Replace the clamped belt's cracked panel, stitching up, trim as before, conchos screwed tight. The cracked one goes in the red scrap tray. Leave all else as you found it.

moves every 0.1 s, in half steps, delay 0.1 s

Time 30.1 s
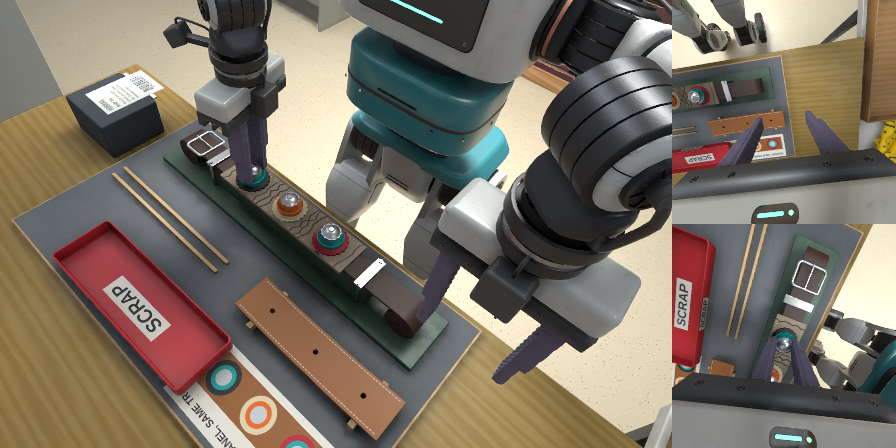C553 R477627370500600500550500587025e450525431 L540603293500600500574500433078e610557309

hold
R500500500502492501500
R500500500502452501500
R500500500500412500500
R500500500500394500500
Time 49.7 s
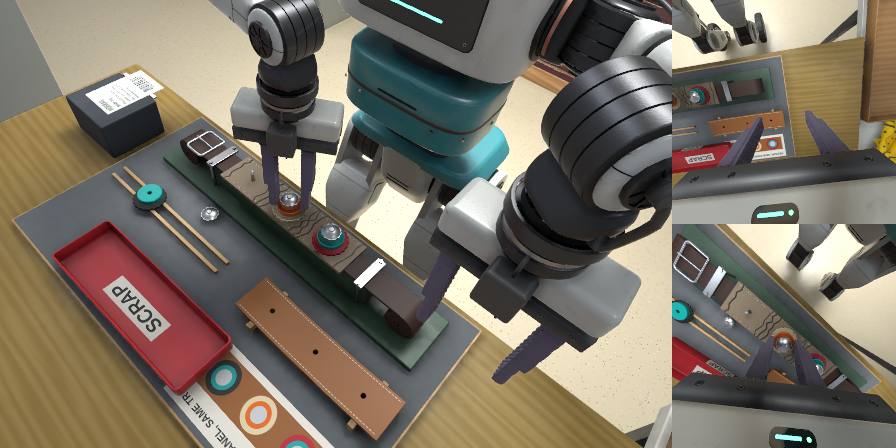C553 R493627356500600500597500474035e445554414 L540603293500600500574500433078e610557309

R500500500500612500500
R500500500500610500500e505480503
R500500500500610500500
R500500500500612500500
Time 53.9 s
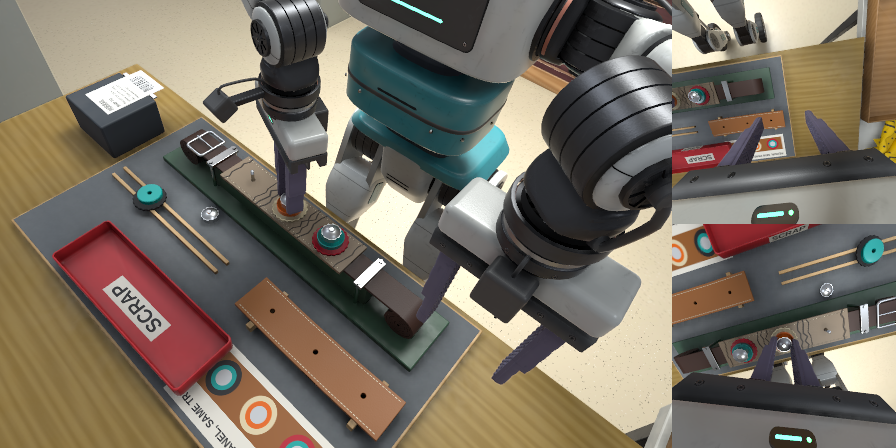C553 R493627356499600500450500586026e456531415 L540603293500600500574500433078e610557309

R498500499500388500500
R499500497500390500500
R499500497500390500500e487522499
R501500498500388500500
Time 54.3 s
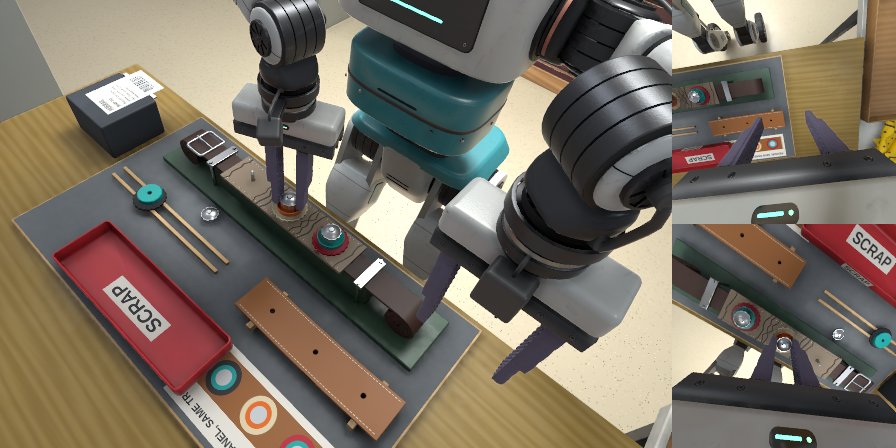C553 R493627356500600500402500521026e452538415 L540603293500600500574500433078e610557309

R501500498500388500500
R501500498500390500500
R501500498500390500500
R501500498500388500500e492518498
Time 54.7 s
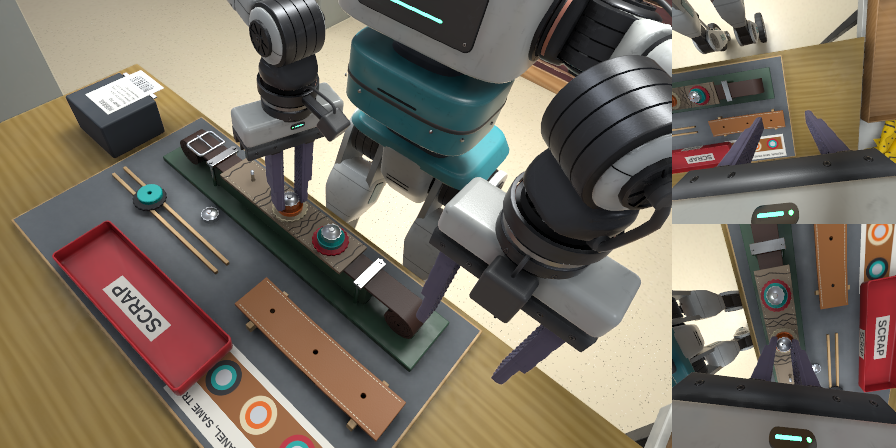C553 R492627356500600500419500442026e449543415 L540603293500600500574500433078e610557309

R501500498500388500500
R501500498501388498500
R503500499501390498500
R503500499500390500500e497516498
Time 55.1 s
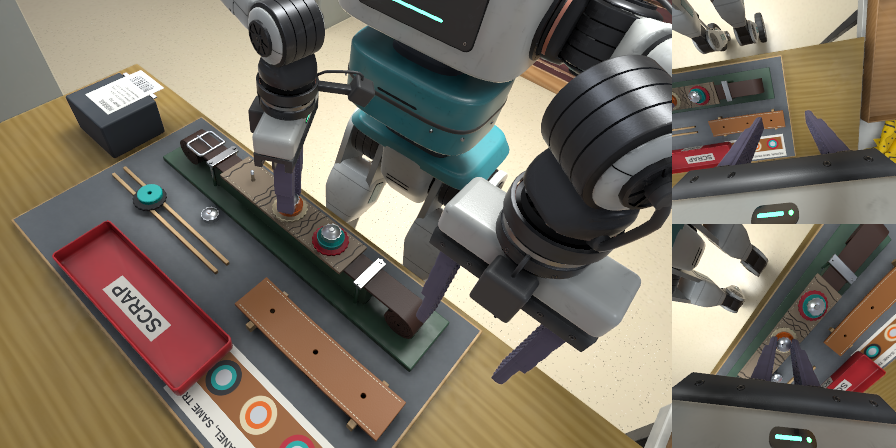C553 R492627356500600500489500401026e447548415 L540603293500600500574500433078e610557309

R503500499500388500500
R503500499501388498500
R502500501501388498500
R502500501500388500500e497514498
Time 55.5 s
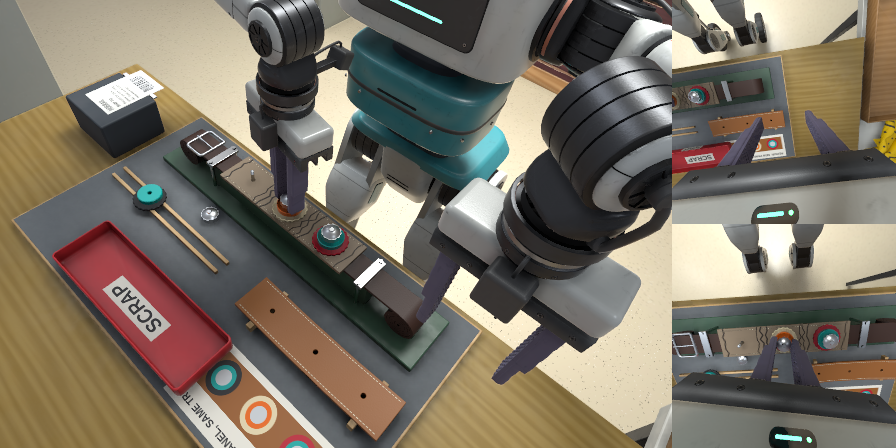C553 R492627356500600499566500425026e445552415 L540603293500600500574500433078e610557309

R502500501500390500500
R502500501500390500500
R502500501500396500510
R502500501500434500509
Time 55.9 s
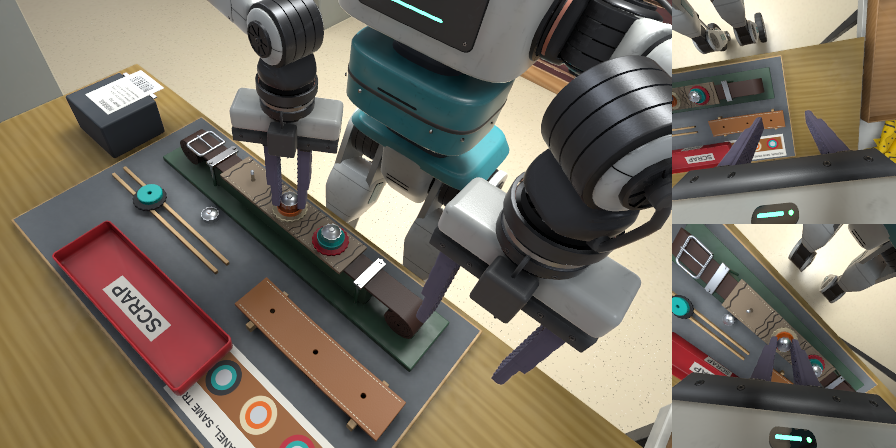C553 R493627356500600500600500499026e445556414 L540603293500600500574500433078e610557309

hold
hold
R500500500500500500500
hold
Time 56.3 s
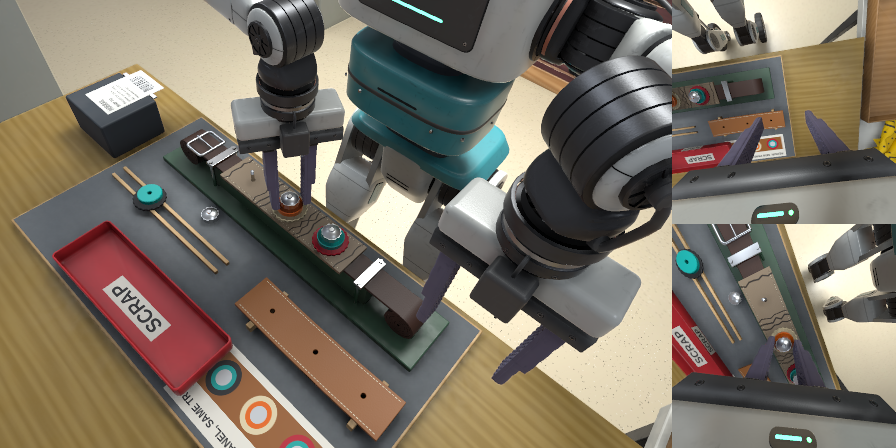C553 R493627356500600500596500527035e444557414 L540603293500600500574500433078e610557309

hold
hold
R500500500502546501500e505484499
R500500500502592501500
R500500500500610500500
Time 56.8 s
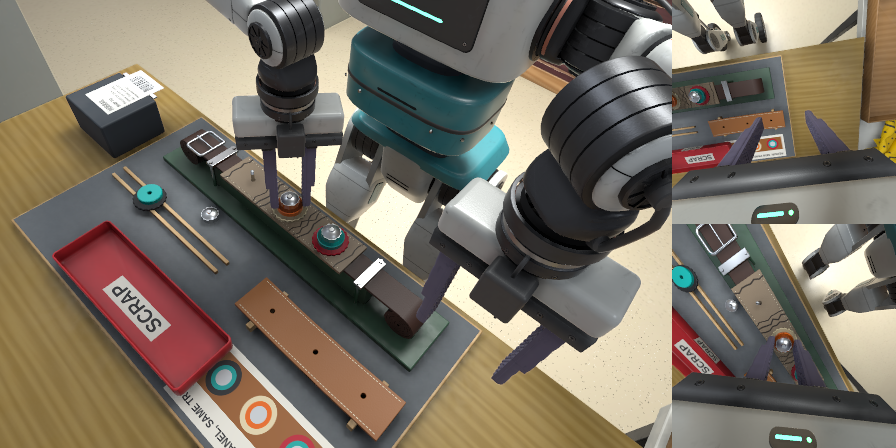C553 R493627356500600500600500505035e445556414 L540603293500600500574500433078e610557309

R499502502500612500500
R500500500500612500500
R500498500500610500500
R500500500500610500500e505478503
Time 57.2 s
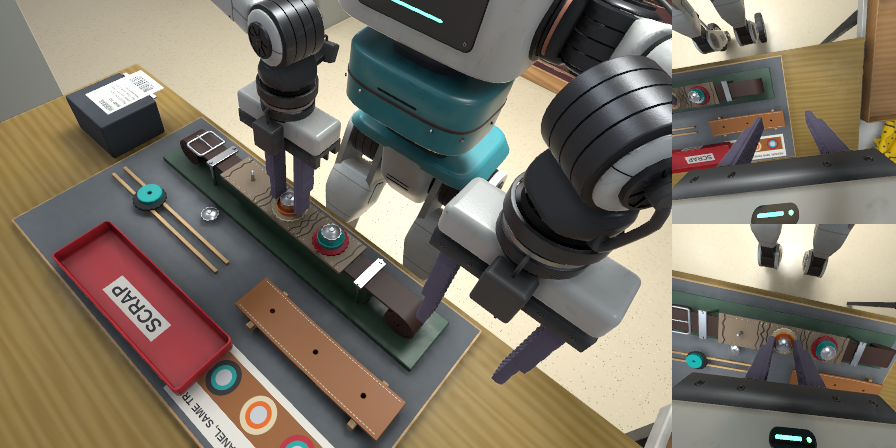C553 R493627356500600500570500429035e445553414 L540603293500600500574500433078e610557309

R500500500500612500500
R500500500499612502500
R500500500500610500500
R500500500500610500500
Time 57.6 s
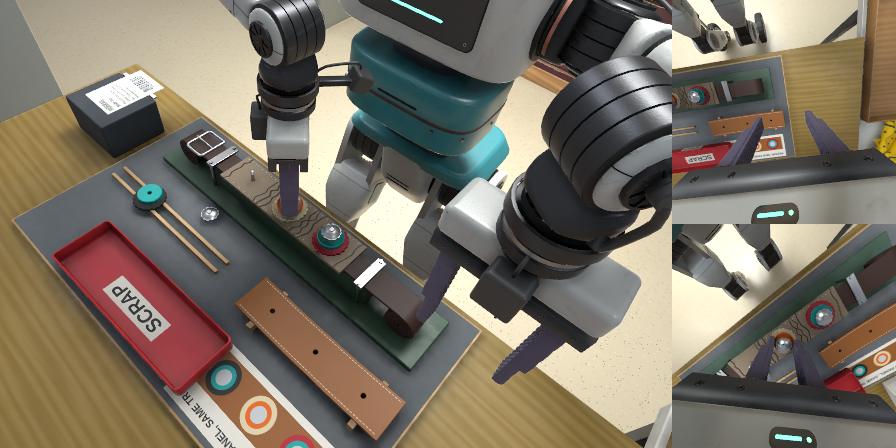C553 R493627356500600500495500400035e447549415 L540603293500600500574500433078e610557309

R500500500500612500500e509478501
R500500500500612500500
R500500500500610500500
R500500500500610500500e512474503
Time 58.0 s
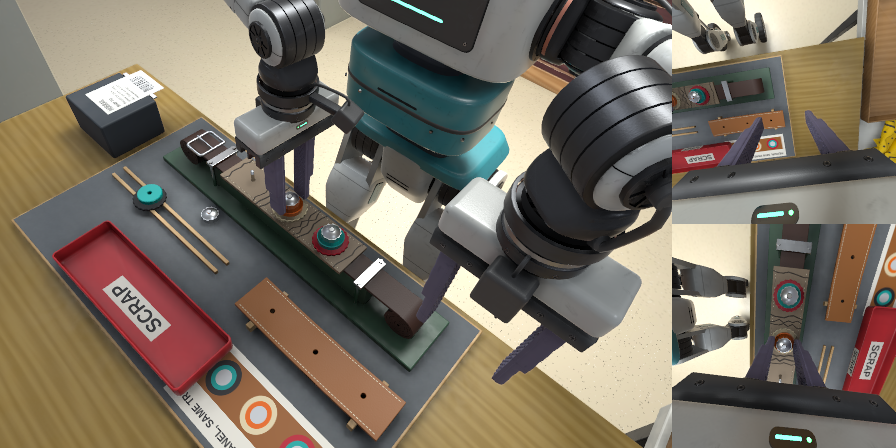C553 R493627356500600500422500437035e448545415 L540603293500600500574500433078e610557309

R500500500499612502500
R500500500499612502500
R500500500500610500500
R498500499500610500500
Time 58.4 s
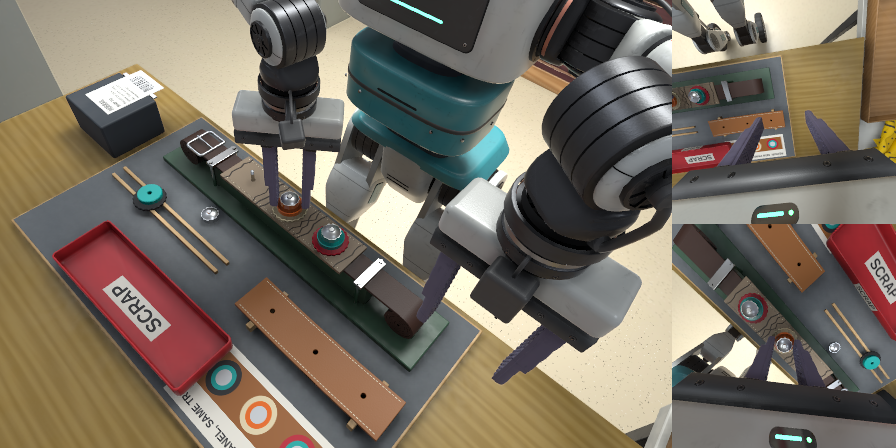C553 R493627356500600500401500515035e451539415 L540603293500600500574500433078e610557309

R500500500500610500500e520468502
R502500501500610500500
R502500501500612500500
R500500500500612500500
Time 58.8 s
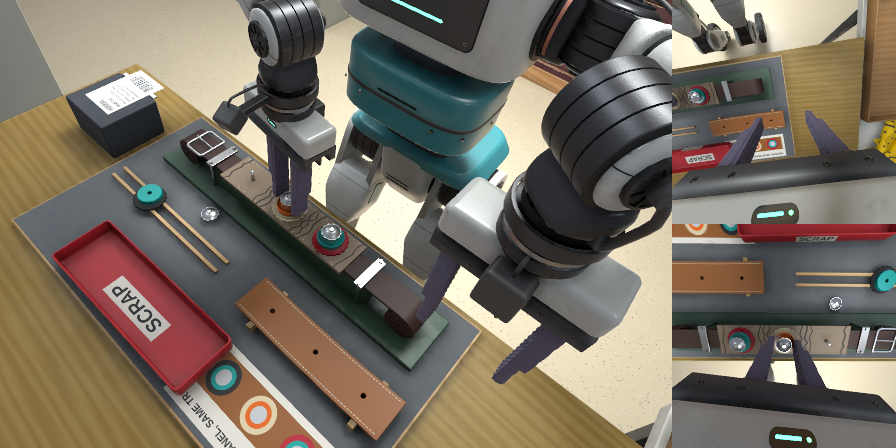C553 R493627356500600500445500583035e455533415 L540603293500600500574500433078e610557309

R500500500500610500500
R500500500500610500500
R500500500500604500500
R500500500500564500500
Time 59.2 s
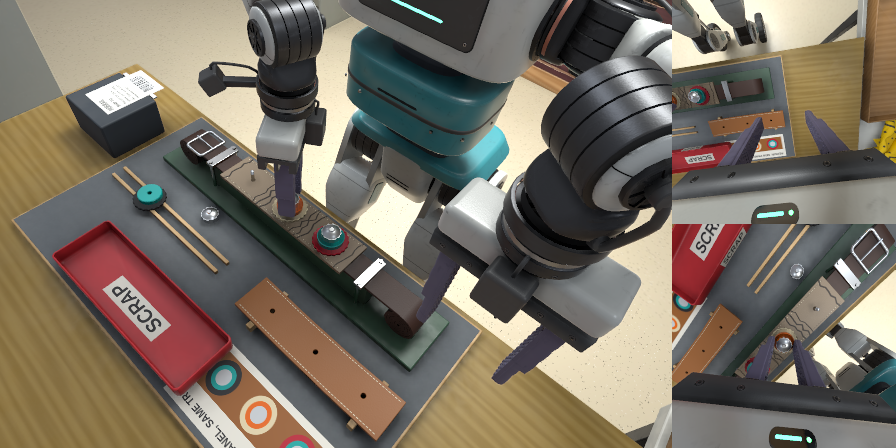C553 R493627356500600500533500594035e462526416 L540603293500600500574500433078e610557309

R500498500502522501500
hold
R500500500500500500484
hold
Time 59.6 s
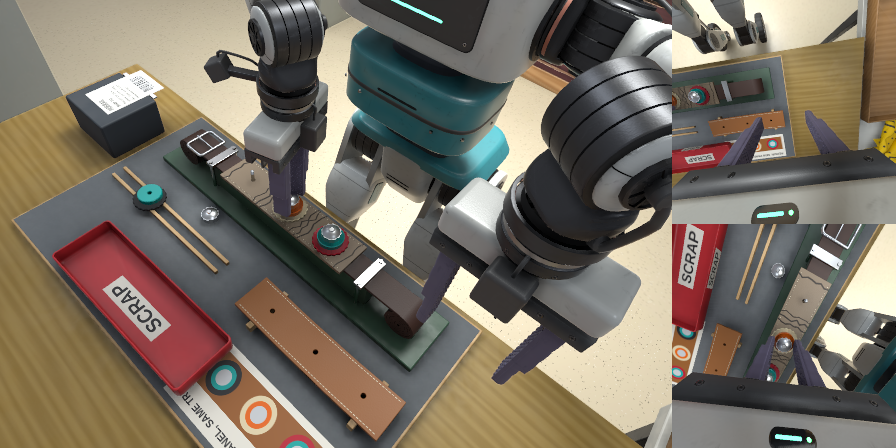C553 R493627356500600501542499591035e463525415 L540603293500600500574500433078e610557309

hold
hold
hold
hold
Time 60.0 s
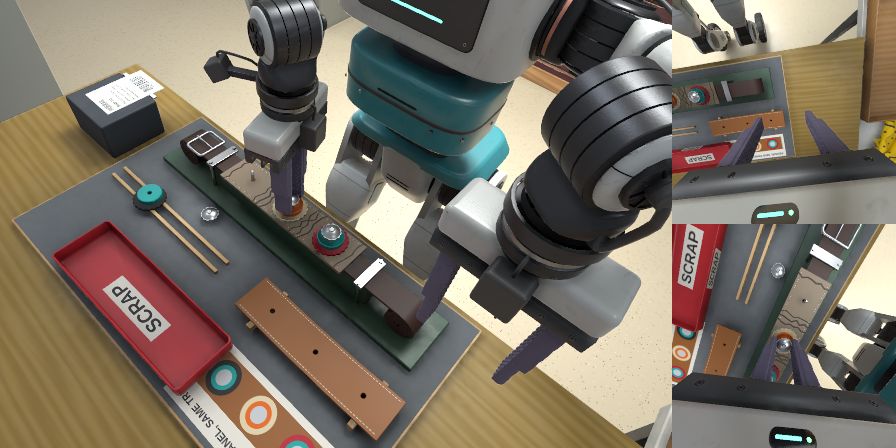C553 R493627356500600500542500591025e463525416 L540603293500600500574500433078e610557309

R500500500500492500500
R500500500500454500500
R500500500500412500500
R500500500500392500500
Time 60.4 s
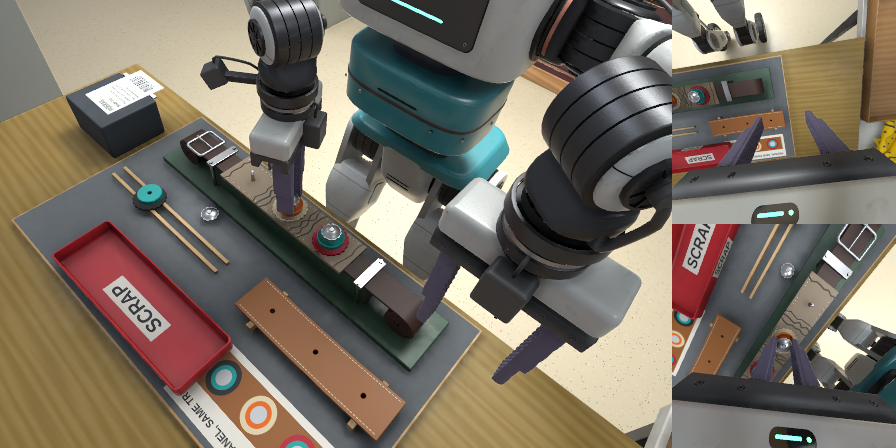C553 R493627356500600500520500598025e461526416 L540603293500600500574500433078e610557309

R500500500500390500500
R500500500500390500500
R500500500500388500500e481524500
R500500500500388500500
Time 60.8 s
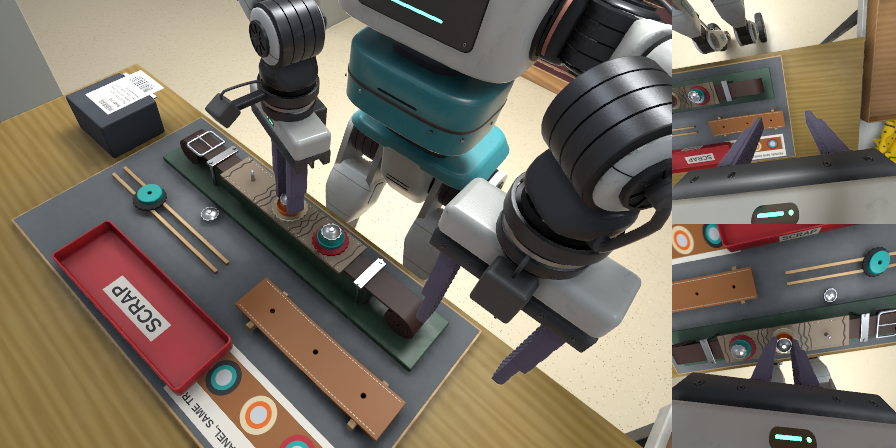C553 R493627356500600500441500581025e455533415 L540603293500600500574500433078e610557309

R500500500500390500500
R500500500500390500500
R500500500500388500500
R500500500500388500500
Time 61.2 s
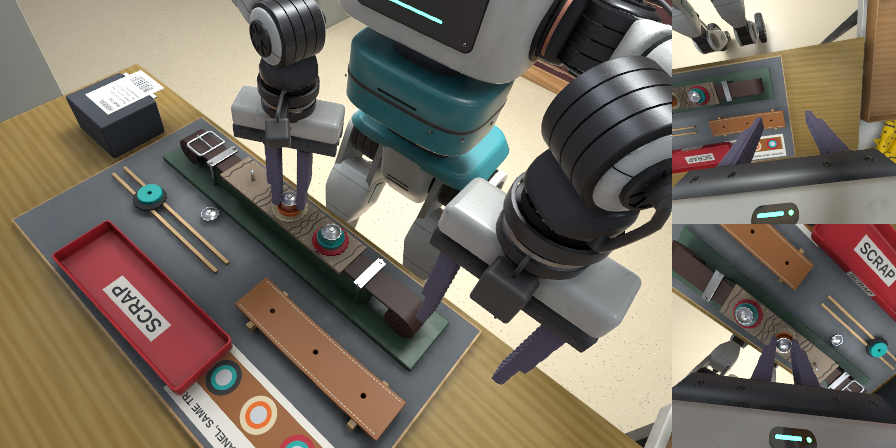C553 R493627356500600500401500510025e451539415 L540603293500600500574500433078e610557309

R500500500500390500500e489520498
R500500500500390500500
R500500500500388500500
R500500500502388501500
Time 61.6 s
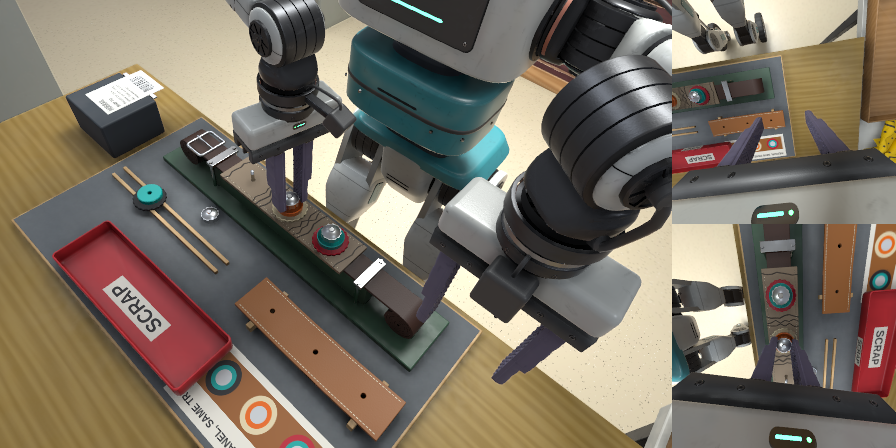C553 R493627356500600499426499433025e448544415 L540603293500600500574500433078e610557309

R500500500502390501500
R500500500500390500500e495518497
R500500500500388500500
R500500500500388500500
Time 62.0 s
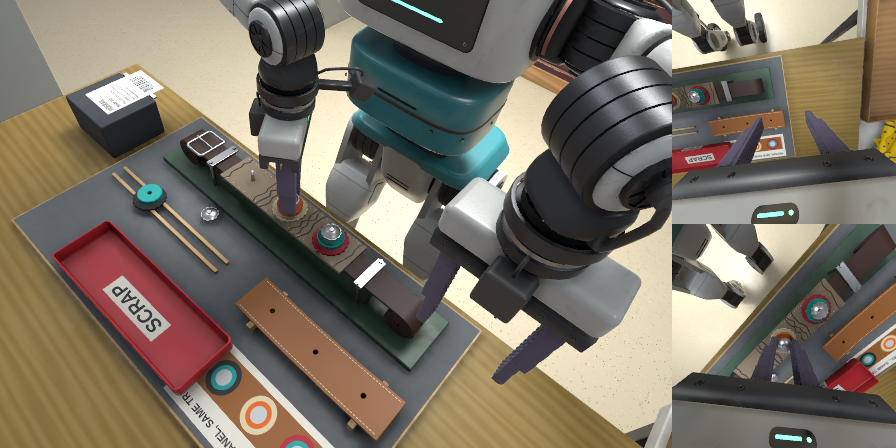C553 R493627356500600499499499400025e447549415 L540603293500600500574500433078e610557309

R500500500500390500500
R500500500500390500500e500510496
R500500500500388500500
R500500500500388500500
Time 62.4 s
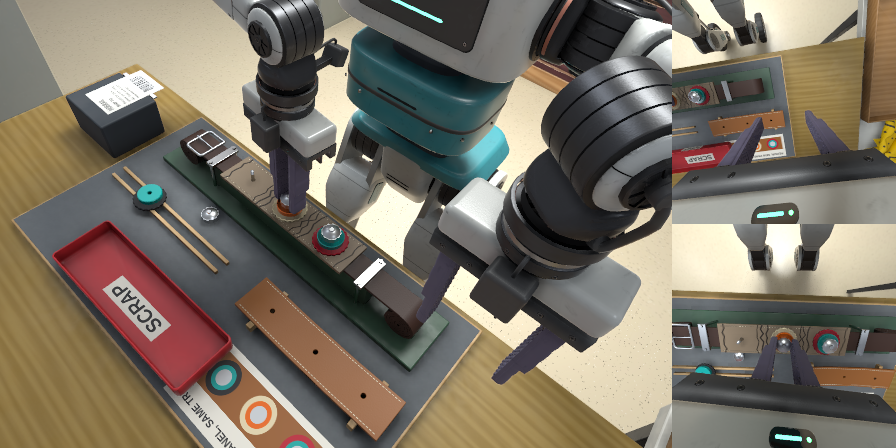C553 R493627356500600500574499432025e445552415 L540603293500600500574500433078e610557309

R500500500500388500500
R500500500500388500500
R500500500500396500510
R500500500500436500500
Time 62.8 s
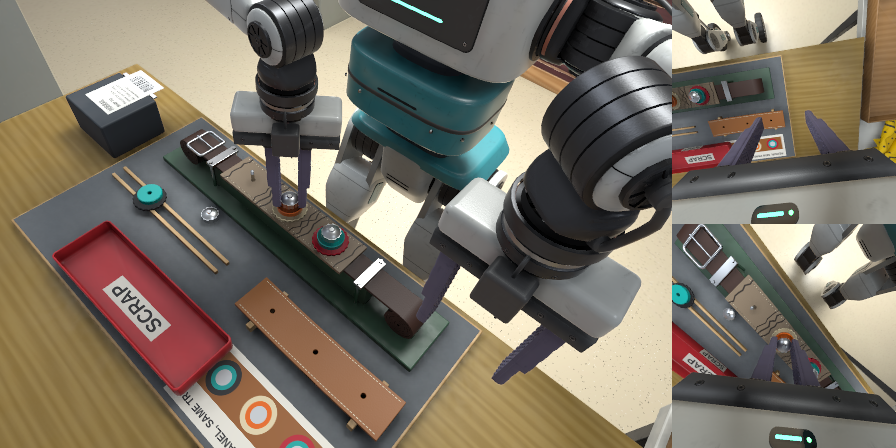C553 R493627356500600500600500509025e445556414 L540603293500600500574500433078e610557309

R500500500500478500500
hold
hold
hold
R500500500500546500500e505484499
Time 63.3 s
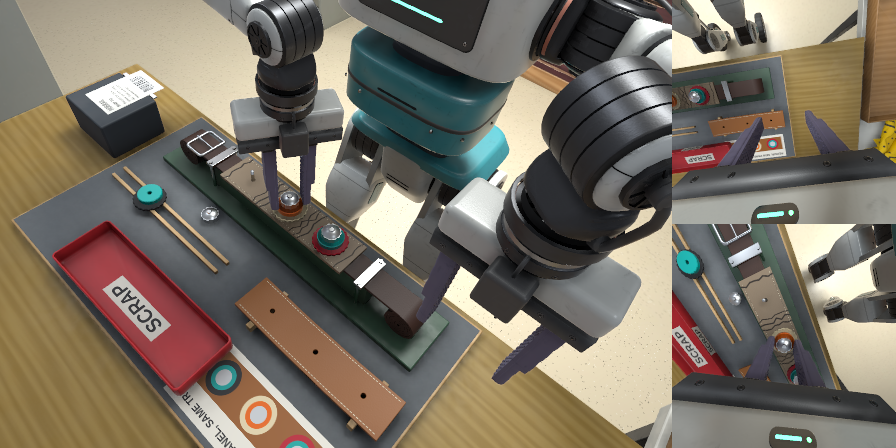C553 R493627356500600500596500527035e444557414 L540603293500600500574500433078e610557309

R500500500500592500500
R500500500500610500500
R500500500500612500500
R500500500500612500500
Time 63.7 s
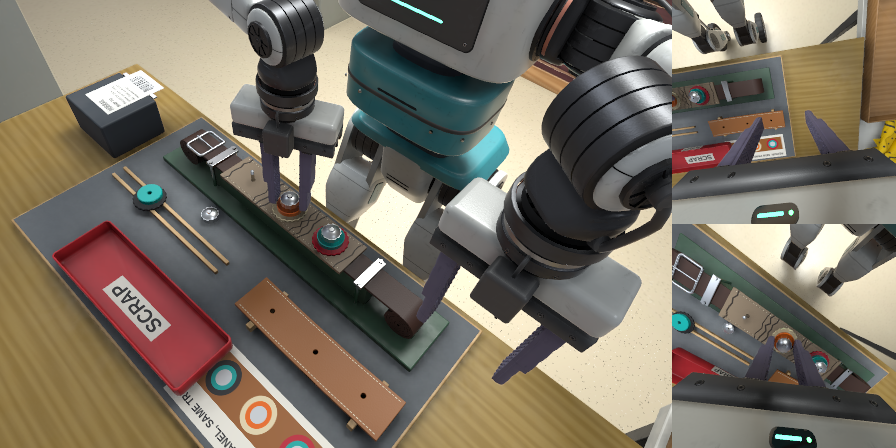C553 R493627356500600500589500454035e445554414 L540603293500600500574500433078e610557309

R500500500500610500500
R500500500500610500500e506480501
R500500500500612500500
R500498500500612500500
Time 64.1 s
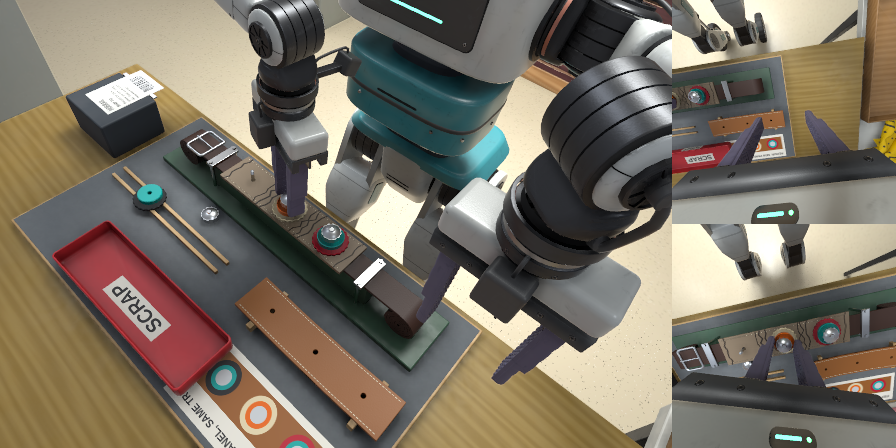C553 R493627356500600500536500407035e446551415 L540603293500600500574500433078e610557309

R501500498500610500500
R501500498500610500500e509476501
R500500500500612500500
R500500500498612499500
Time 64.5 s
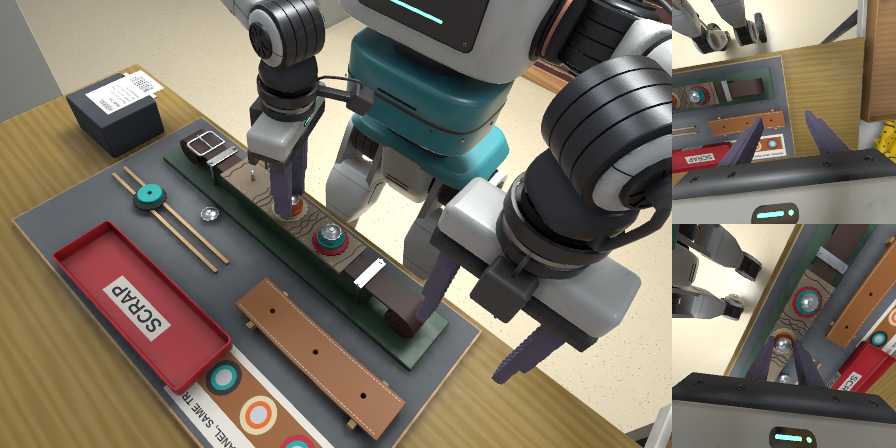C553 R493627356500600500455500411035e448547415 L540603293500600500574500433078e610557309

R500500500500610500500
R499500502500610500500
R500500500499610502500e512472503
R500500500500612500500
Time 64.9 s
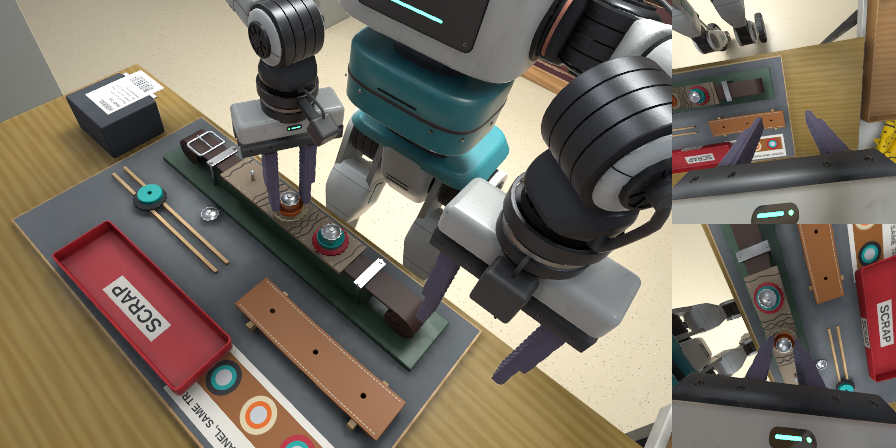C553 R493627356500600500404500474035e449543415 L540603293500600500574500433078e610557309

R500500500500612500500
R500500500500610500500
R502500501500610500500e520470502
R500500500500612500500
